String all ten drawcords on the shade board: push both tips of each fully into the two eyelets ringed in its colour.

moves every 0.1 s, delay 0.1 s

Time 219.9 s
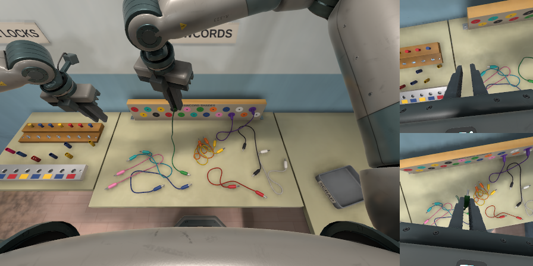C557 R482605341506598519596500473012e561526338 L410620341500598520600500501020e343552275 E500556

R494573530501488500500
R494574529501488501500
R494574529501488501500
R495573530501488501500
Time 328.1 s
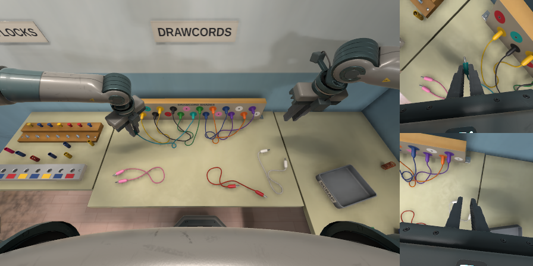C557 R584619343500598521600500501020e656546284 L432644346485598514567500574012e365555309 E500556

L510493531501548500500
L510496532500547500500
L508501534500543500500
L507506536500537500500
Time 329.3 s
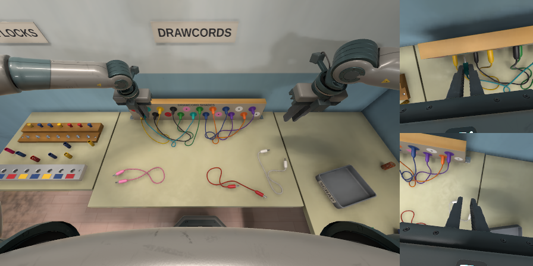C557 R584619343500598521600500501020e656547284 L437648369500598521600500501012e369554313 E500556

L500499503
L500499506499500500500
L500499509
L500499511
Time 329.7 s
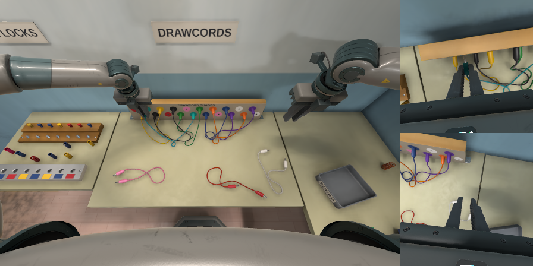C557 R584619343500598521600500501020e656547284 L437648371500598520600500501012e370554313 E500556

L500499513
L500499516
L500499520
L500499521
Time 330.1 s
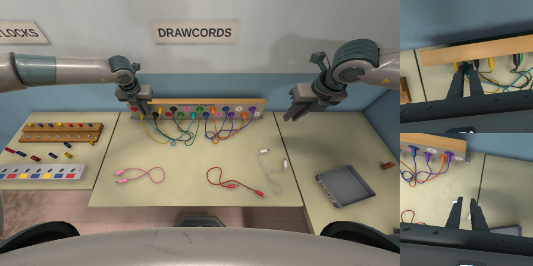C557 R584619343500598521600500501020e656547285 L438648374500598518600500501012e372554316 E500556

L499499520
hold
hold
hold
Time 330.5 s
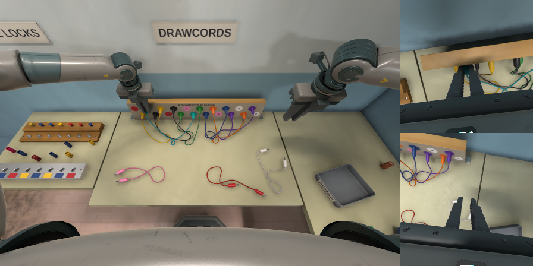C556 R584619344500598521600500501020e655547286 L437648377499599516600500501012e373554318 E500556

L499499514505500499500
hold
hold
L500499508
L500499502
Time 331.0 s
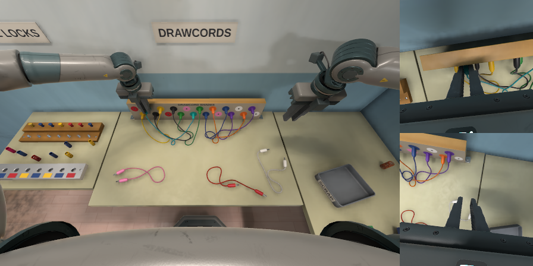C556 R584619344500598521600500501020e655547286 L437648377500599516600500501012e373554318 E500556

L500499499
L500499497
L500499496
hold
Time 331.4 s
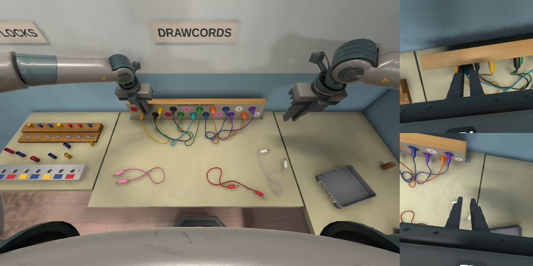C557 R584619343500598521600500501020e656547284 L437648374500598519600500501012e371554315 E500556

hold
hold
L501498497500500500510
L501498497500500500508
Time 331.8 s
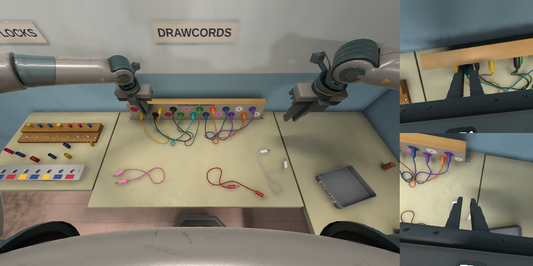C557 R584619342500598521600500501020e656546283 L438648374500598520600500501022e371554314 E500556

hold
hold
L499493494
L499481483
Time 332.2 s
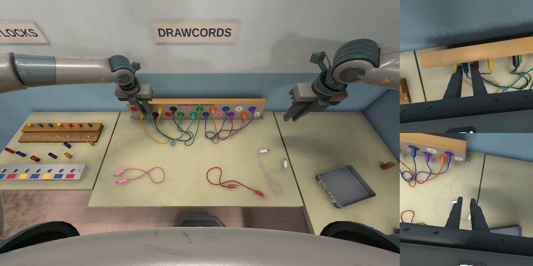C557 R584619343500598521600500501020e656547284 L438647374500598520600500501020e371554315 E500556

L497476465501491500500
L495483447500477500500e484492487
L491495434500463500500e486499487
L488504430500454500500
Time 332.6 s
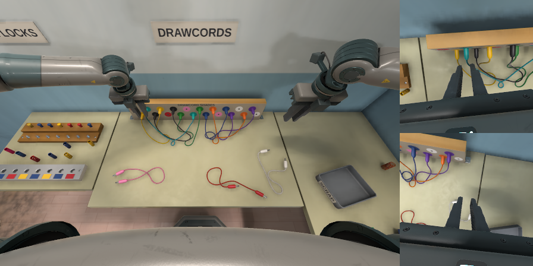C557 R584619343500598521600500501020e656546284 L437641360496598520598500520020e366551310 E500556

L485508429500450500506
L484510429499449500500
L483511429499449500500
L483512428499449500500
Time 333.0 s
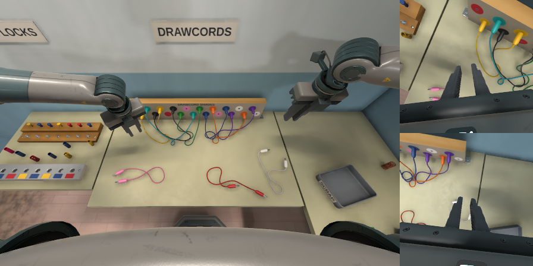C557 R584619343500598521600500501020e656546284 L432644337486598515572499570026e362555306 E500556

L482512428499449500500e490519486
L483512429500449500500e489520484
L483516434500449500500e489519483
L484523441499449500500
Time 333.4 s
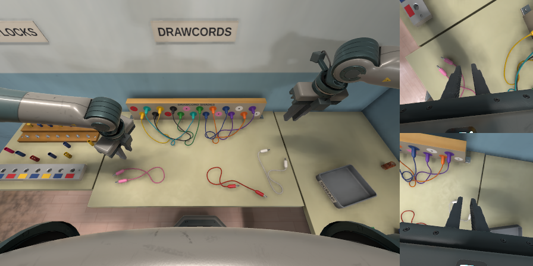C557 R584619343500598521600500501020e656546284 L426648314480598506522499598026e358562300 E500556

L486530451499457500500
L491534461499470500500
L495530471500484501500
L498519483500493500500
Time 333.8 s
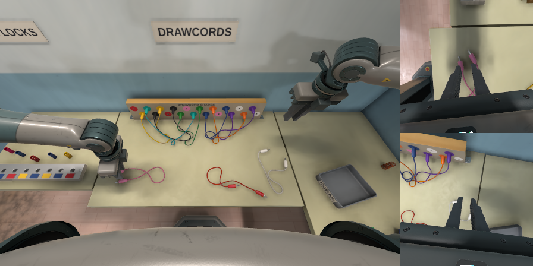C557 R584619343500598521600500501020e656546284 L423658300480598497482500598026e355571295 E500556

hold
hold
hold
L500509499500499500500
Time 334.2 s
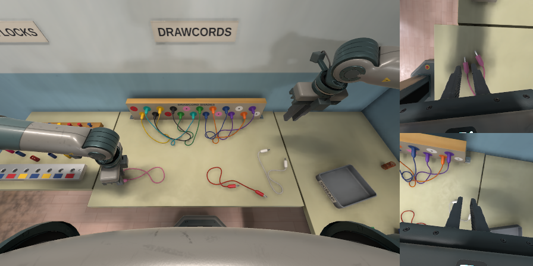C557 R584619343500598521600500501020e656546284 L423661299480598496480500598026e355572294 E500556

L501518498
L501520498
L500513498500499500500
L500505499
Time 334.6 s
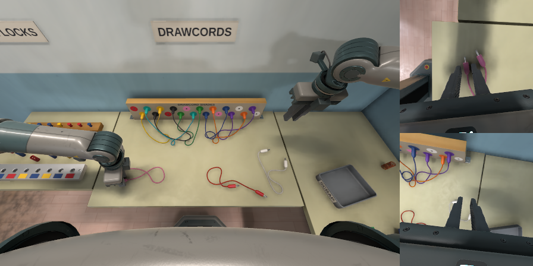C557 R584619343500598521600500501020e656546284 L423666298480598496479500598026e356575294 E500556

L500501499500499500474
L500500499
hold
hold
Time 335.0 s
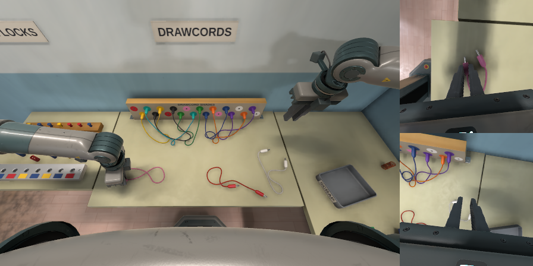C557 R584619343500598521600500501020e656546284 L423666298480598496478500598012e356576294 E500556

L500497500500501500500
L502483504500505500500
L506466511500510500500e505479513
L518455523500522500500
L532453534500533500500
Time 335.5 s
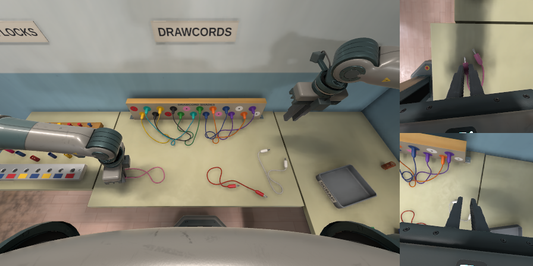C557 R584619343500598521600500501020e656546284 L426656303480598499493500600012e357571297 E500556

L544462542500541501500
L552471546500544501500
L556481549500544500500e551480550
L558486553500544500500
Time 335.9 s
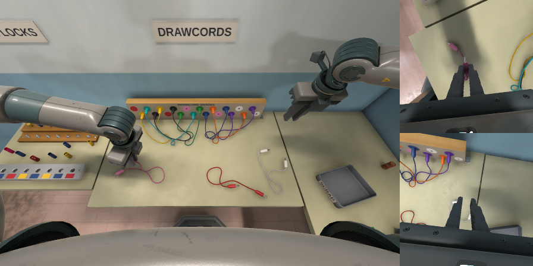C557 R584619343500598521600500501020e656546284 L440648316480598507535500594012e371564314 E500556

L558489555500545499500
L558489556500545499500
L558489557501545499500
L558489557501545499500
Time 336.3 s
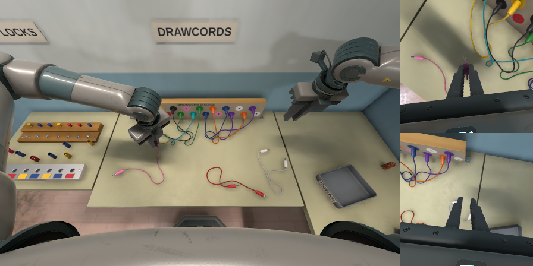C557 R584619343500598521600500501020e656546284 L459644335486598515576501564012e386558326 E500556

L558490557501545499500
L556492558501544499500e540487519
L549499559501540499500e534493515
L538507558501533499500e530500512
